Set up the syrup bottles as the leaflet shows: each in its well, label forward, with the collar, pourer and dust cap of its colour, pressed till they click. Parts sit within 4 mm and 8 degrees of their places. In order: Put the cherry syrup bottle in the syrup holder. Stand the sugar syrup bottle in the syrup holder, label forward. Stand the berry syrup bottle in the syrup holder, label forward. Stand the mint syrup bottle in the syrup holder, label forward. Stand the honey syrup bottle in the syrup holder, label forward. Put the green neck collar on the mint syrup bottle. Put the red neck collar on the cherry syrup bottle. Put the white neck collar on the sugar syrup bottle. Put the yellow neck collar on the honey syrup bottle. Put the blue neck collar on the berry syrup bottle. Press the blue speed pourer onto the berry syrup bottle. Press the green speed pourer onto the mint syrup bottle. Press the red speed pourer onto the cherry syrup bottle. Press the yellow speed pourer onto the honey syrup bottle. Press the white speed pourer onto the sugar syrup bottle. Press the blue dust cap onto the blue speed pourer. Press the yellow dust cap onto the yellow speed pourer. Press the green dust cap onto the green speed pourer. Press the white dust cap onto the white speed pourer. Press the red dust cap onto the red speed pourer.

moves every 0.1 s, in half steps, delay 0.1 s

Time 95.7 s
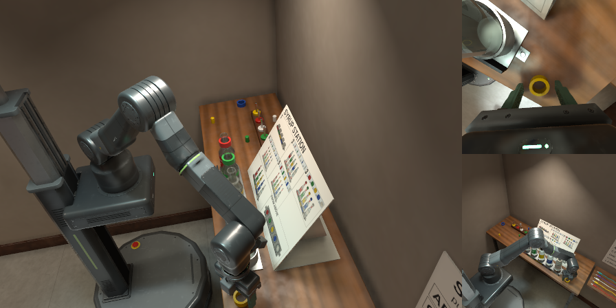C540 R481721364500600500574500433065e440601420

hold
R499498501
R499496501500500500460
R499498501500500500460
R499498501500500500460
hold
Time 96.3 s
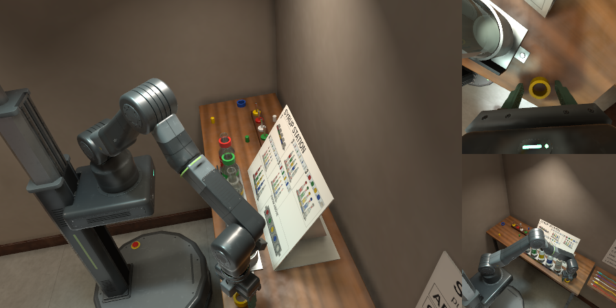C540 R481722365500600500574500433064e440601420

hold
R497498500500500500460
R497498500500500500490
R499498501499500499490
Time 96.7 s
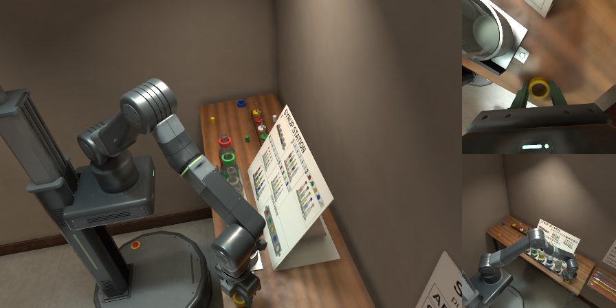C540 R481722364499600500574501433041e440601420

R499498501499500499490
hold
R499498501
hold
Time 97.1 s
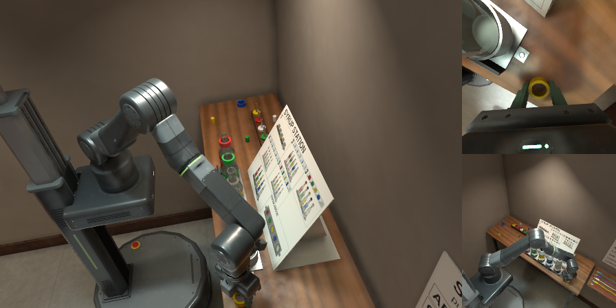C540 R481722364500600500574500433041e440601420

hold
R497470503
R497438503
R497412503
R499400501
R499394501
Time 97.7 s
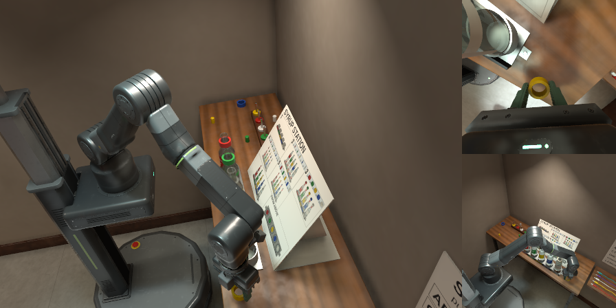C540 R481706364500600499574499433041e435593425

R499394501
R497394503
R498394507
R498396518
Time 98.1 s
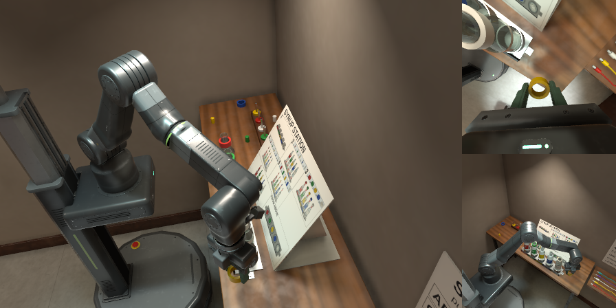C540 R481683365500600500574500433041e428584430

R497402532
R496416555
R497434576
R498456592
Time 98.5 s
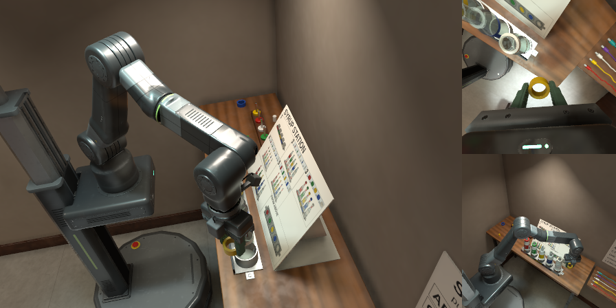C540 R481665376500600499574499433041e422575441

R496476602
R496492605
R496500605
R496504605503500500500
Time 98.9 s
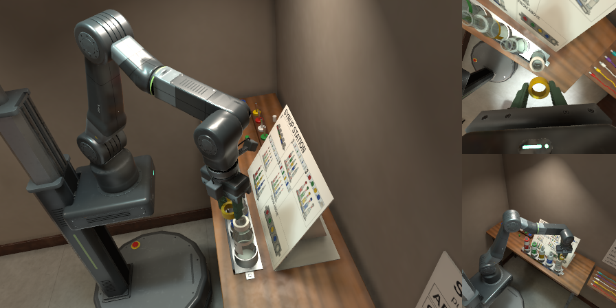C540 R480663397500600499574499433041e415568453

R497504606
R496504607
R496504607
R496508605
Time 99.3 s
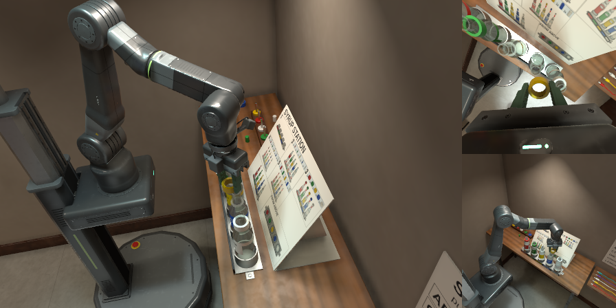C540 R480664420500600500574500433041e409564463

R497512600
R497518582
R496522558
R496514531
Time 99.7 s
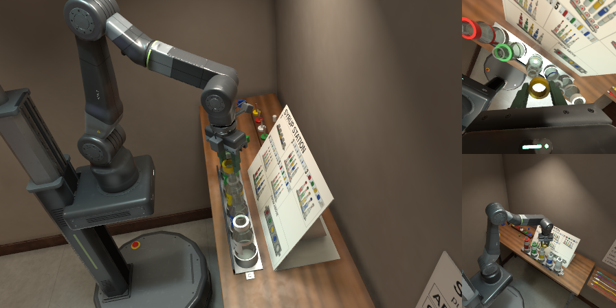C540 R480667436500600500574500433041e407562469

hold
hold
hold
R500506500
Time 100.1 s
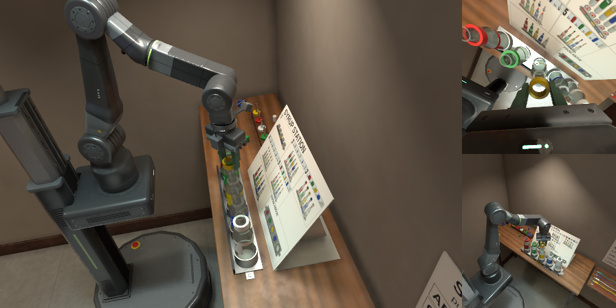C540 R479669438500600500574500433041e406562470

R501514501
R500520503
R499524501
R497530500
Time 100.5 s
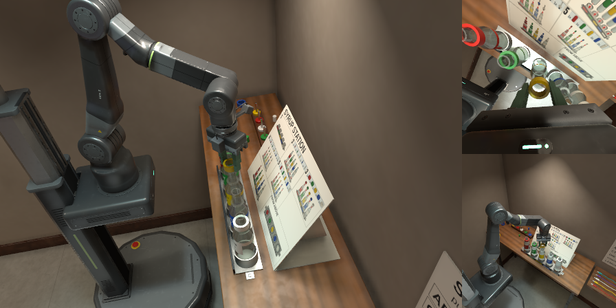C540 R480672439500600500574500433041e409563469

R497534500
R499536501
R499536501
R499528501
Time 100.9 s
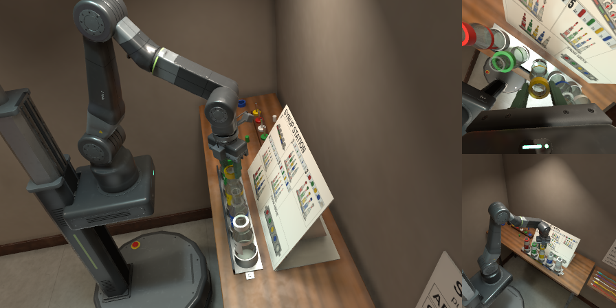C540 R480680439500600500574500433041e413565468

R499518501
R499510501
hold
hold
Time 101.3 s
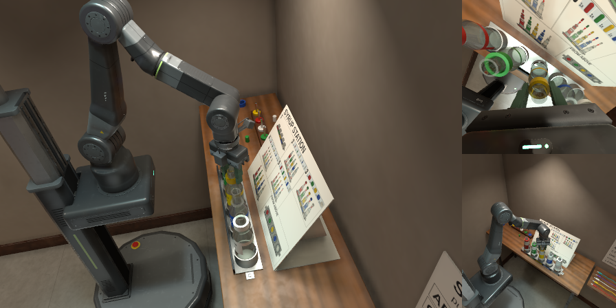C540 R480683439500600500574500433041e415565468

R497500500500500500519
hold
hold
R499500501
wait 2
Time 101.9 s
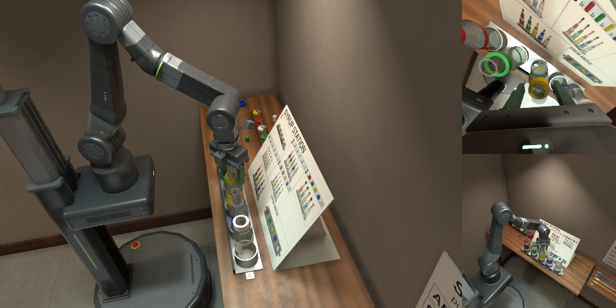C540 R480683438500600500574500433060e415565468

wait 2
R499466501
R497432503500500500504
R497406508
R498400521501498499500
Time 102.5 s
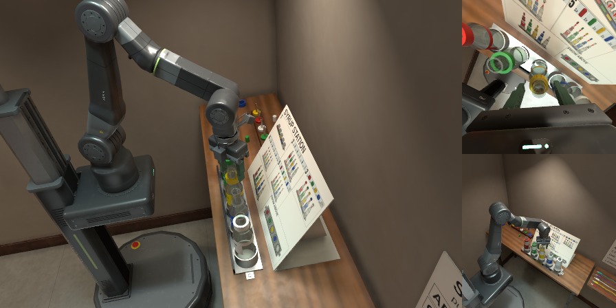C540 R480671439500600500574500433060e408563470

R501414551
R502438579501500499500
R503474601
R503504609503500497500
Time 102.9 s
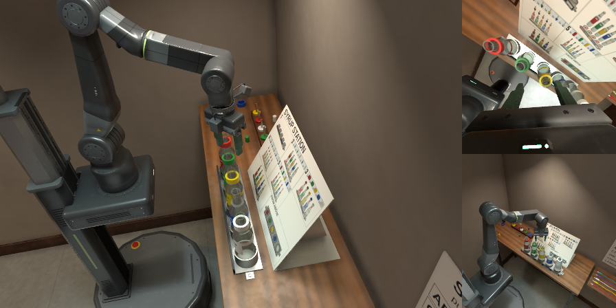C540 R480658451501600501575500433064e399560475

R503522612
R503530609504500499500
R503534609506500497500
R504534608
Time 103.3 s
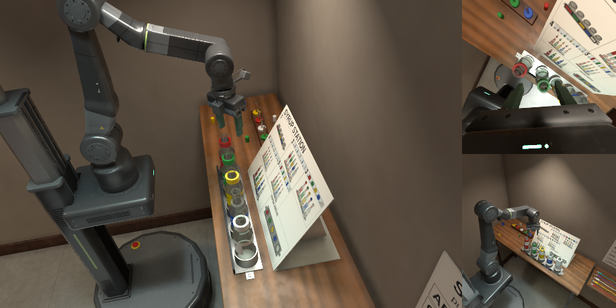C540 R481664478503600503575500433064e399560480

R503532609504500496500
R504534611504500496500
R504534611504500496500
R504534608506500497500
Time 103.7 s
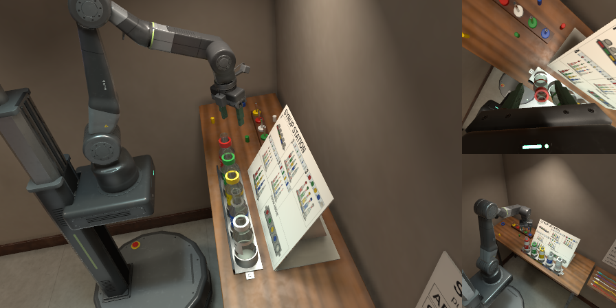C540 R482670498505600504575499433064e403561487

R504532608506500497500
R504534608506500497500
R503534609504500496500
R504534608504500496500
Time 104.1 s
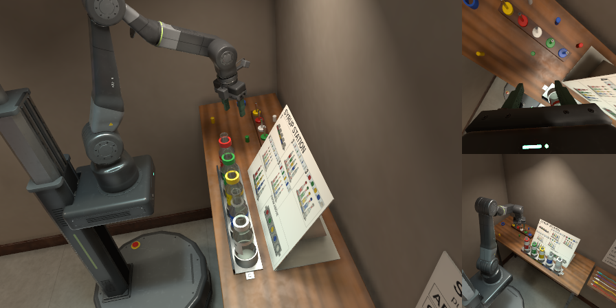C540 R483678524507599507575500433064e408564497

R504532608504500496500
R505532609506500497500
R504532608506500497500
R504534608
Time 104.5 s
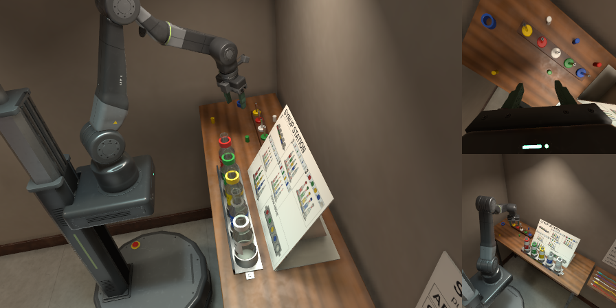C540 R484685548509599510575500433064e413570509

R503532606504500496500
R503532606
R503530606504500496500
R504532608
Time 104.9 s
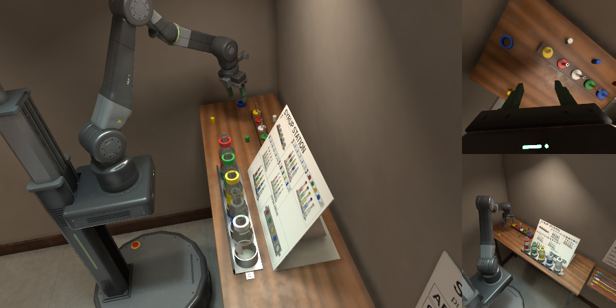C540 R485691568511599511575500433064e417578523

R504536605504500499500
R503540601504500499500
R503550595504500496500
R502558585
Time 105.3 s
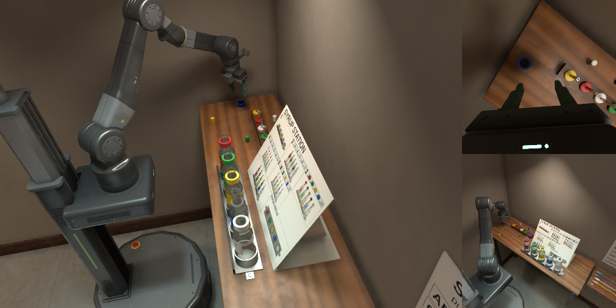C540 R486701593513598513574500433064e421589537

R500562559
R502556531
R500534511
R499510501
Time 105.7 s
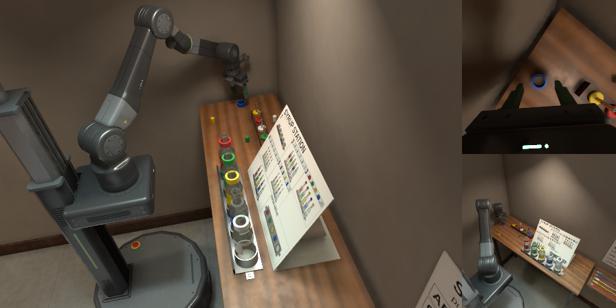C540 R487713602513598514575499433064e423598545

hold
hold
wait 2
R499498496
R500498494
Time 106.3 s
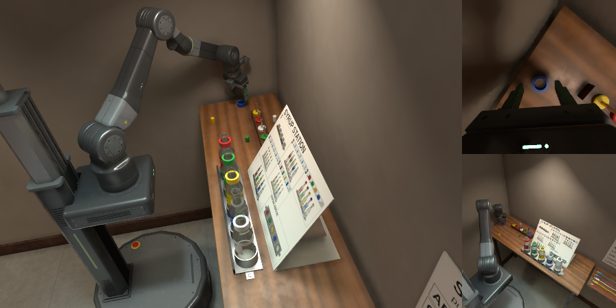C540 R487713602513598514575500433064e423598545

hold
hold
hold
R499518499
R499538499
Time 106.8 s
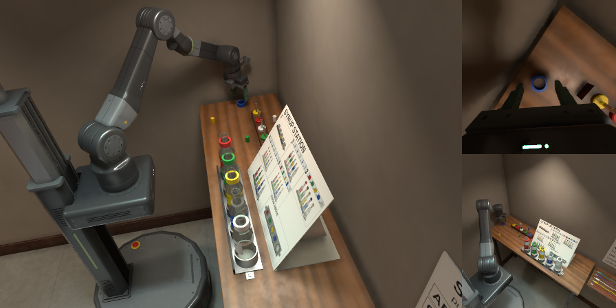C540 R487713602513598514575500433064e424599546

R499544499
R497532497
R497518497
hold
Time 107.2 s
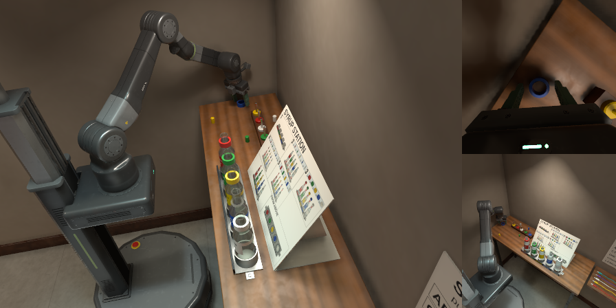C540 R487721602513598514575500433064e426603548

hold
R499496499501500499460
R499498499501500499460
R499498499501500501460
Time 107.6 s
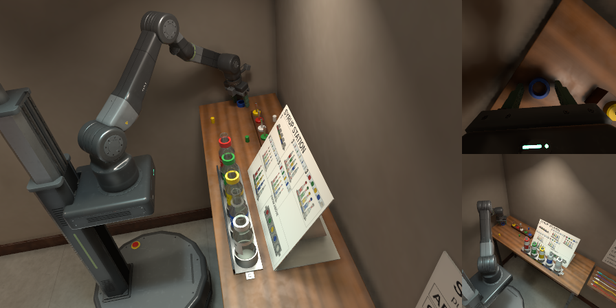C540 R487722602514598515575500433055e426603548

R499498499501500501460
R500498497500500500490
R497498497499500499490
R499498499500500500490
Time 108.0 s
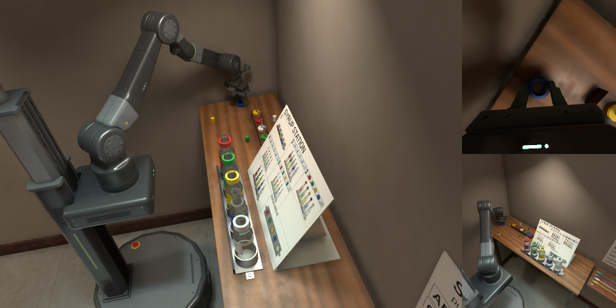C540 R487722602513598514575500433041e426603548

hold
hold
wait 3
R499466493
R501434483
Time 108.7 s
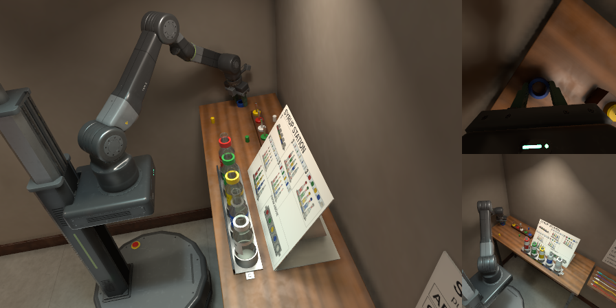C540 R487720601513598515575500433041e425601547

R502418458
R504424431
R509434410
R511448400
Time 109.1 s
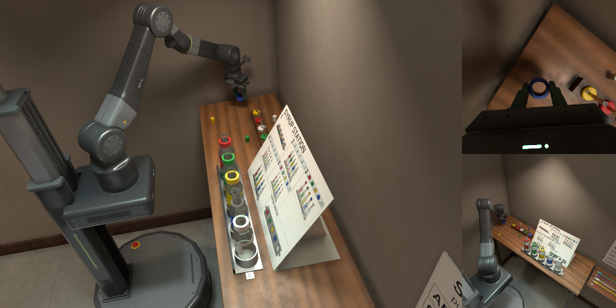C540 R488705591513598515575500433041e423589535

R511460394
R511468391
R510470390
R510470390
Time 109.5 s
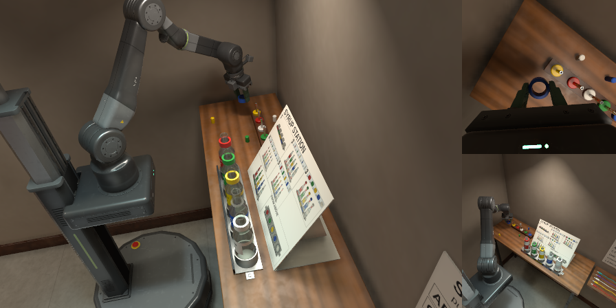C540 R491697569513598515575501433041e422579522

R510470390
R512470389
R512470389
R510470390
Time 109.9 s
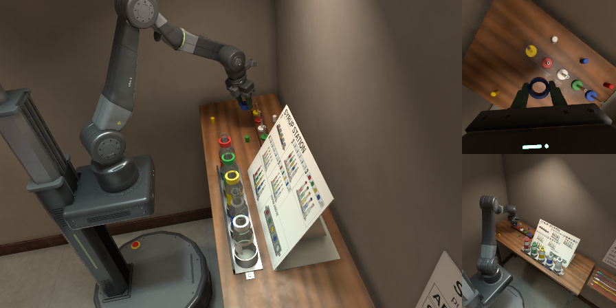C540 R494690543513598515575501433041e420573508

R510470390499500499500
R510470390
R511470391
R511472391
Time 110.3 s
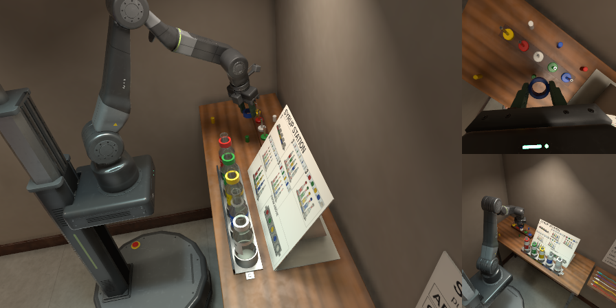C540 R496684519513598515575500433041e418568496

R511470391
R510470390
R509470391
R509472391
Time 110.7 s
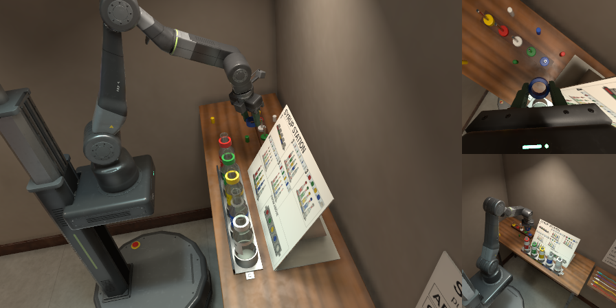C540 R498679499513598515575500433041e416566486

R503470391
R497470391
R493470392
R487470392
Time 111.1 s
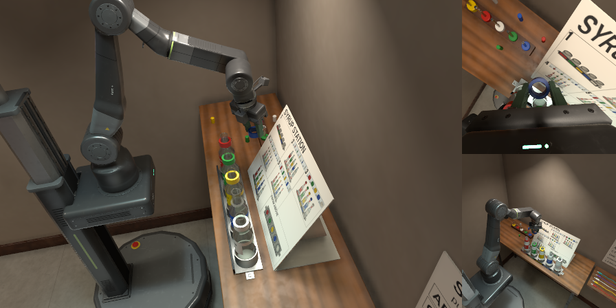C540 R499672473513598516575500433041e414565478

R480470393
R475470396
R470472397
R465472397
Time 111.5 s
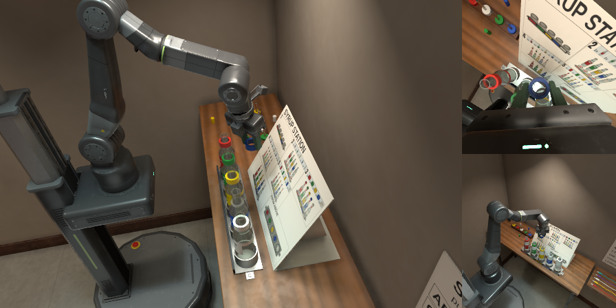C540 R495667453513598516575500433041e410563470

R465472397
R463476398
R463488398
R464504402
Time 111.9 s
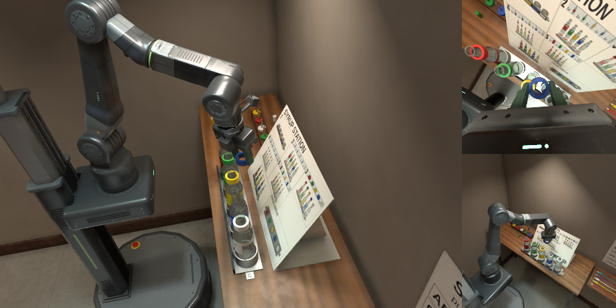C540 R487662428513598516575500433041e408563463

R473528427
R485542457
R494530484
R496510498
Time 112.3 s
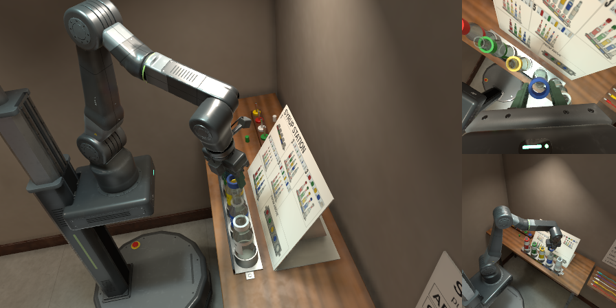C540 R483668416513598515575501433041e411565457

hold
hold
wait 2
R498498504
R498498507
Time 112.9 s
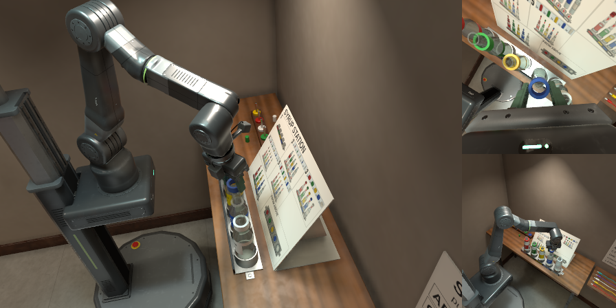C540 R483668416513598515575500433041e411565458

hold
hold
hold
R499506501
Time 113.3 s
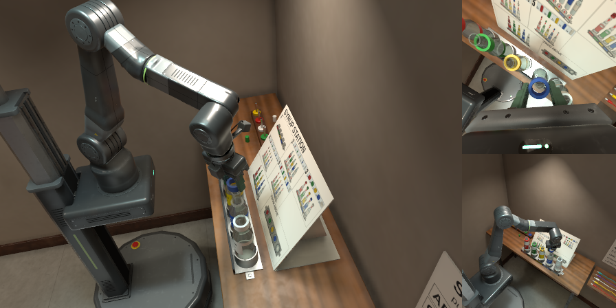C540 R483668417513598515575500433041e411565458

R499514501
R499520501
R499522501
R499528501
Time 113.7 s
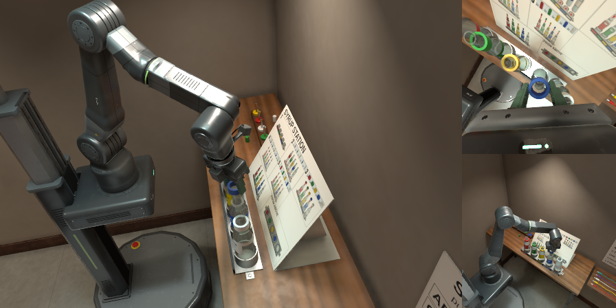C540 R483672417513598515575500433041e413566457

R499534501
R497538503
R497536503
R499528501
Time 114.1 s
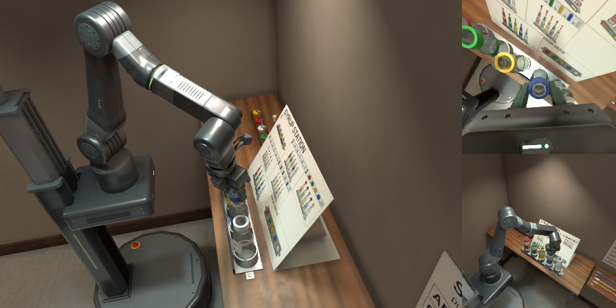C540 R483680417513598515575500433041e416568455

R499518501
R499508501
hold
hold
R497500503500500500519
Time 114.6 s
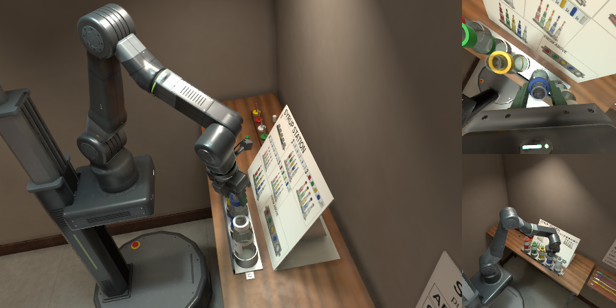C540 R483683417513598515575500433041e418569454

hold
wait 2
R499500501
hold
hold
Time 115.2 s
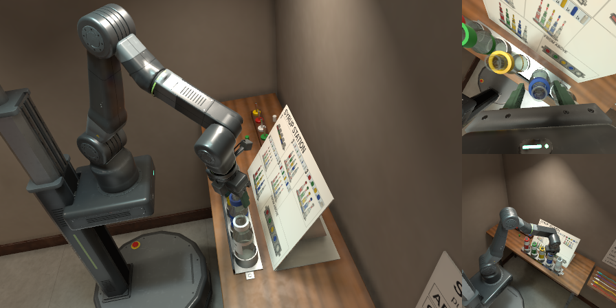C540 R483683417513598515575500433060e418569454

hold
R499468501
R500438506499500499494
R505424528497500500500
R513430556499498501500
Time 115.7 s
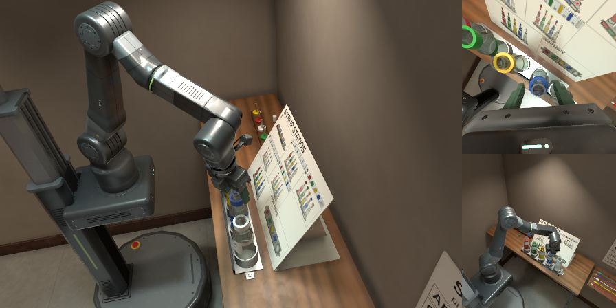C540 R483675418514598515574500433060e413566458

R522448580499496501500
R526468596497496503500
R528482604
R530486606497496503500
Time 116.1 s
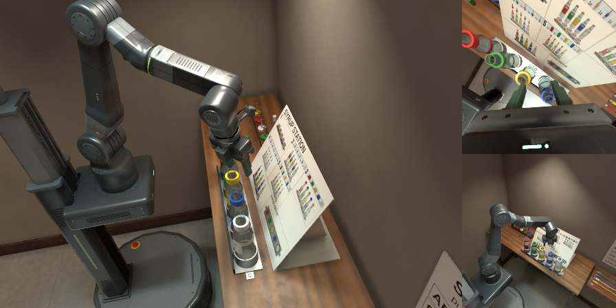C540 R489665438511599513576500435054e409563467

R528488604497496503500
R528490604497496503500
R530490603497494503500
R530490603497494503500
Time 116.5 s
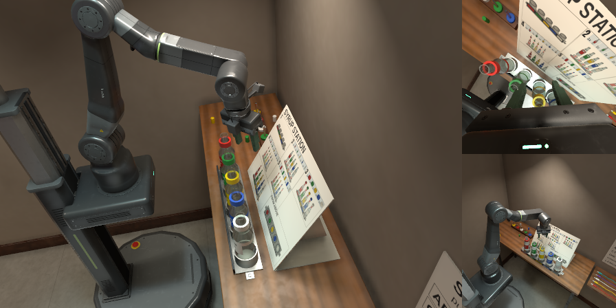C540 R495663457509599510578499437054e410563475

R527490603496494504500
R527488603496496504500
R528490604497496503500
R527492603497494503500
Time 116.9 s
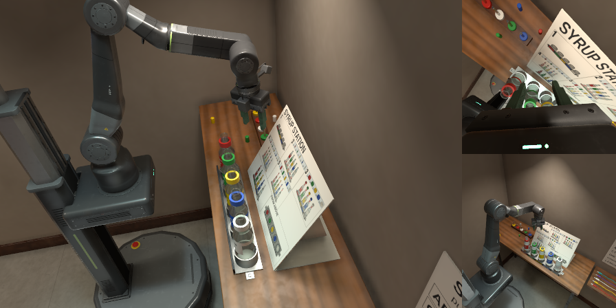C540 R502661482505600506580500440054e414565483

R528500602497494503500
R529512599497494503500
R526536590497496503500
R520562577497496503500
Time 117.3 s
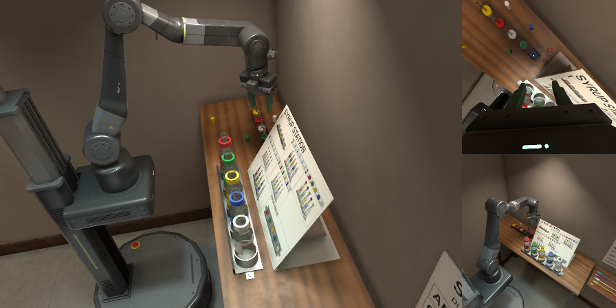C540 R508662501503600504583500444054e422569492

R513584553497496503500
R507596529497496503500
R502604511499496501500
R499604501497496500500
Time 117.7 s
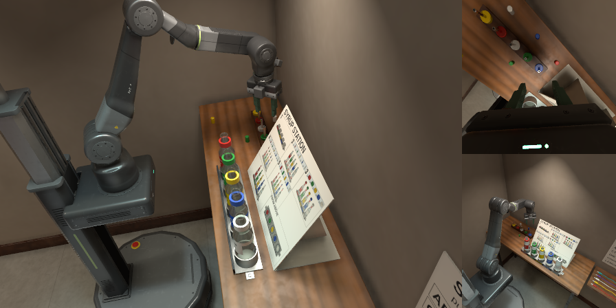C540 R511681511500600501584500446054e433577499

R496588498
R497566500
R499534499
hold
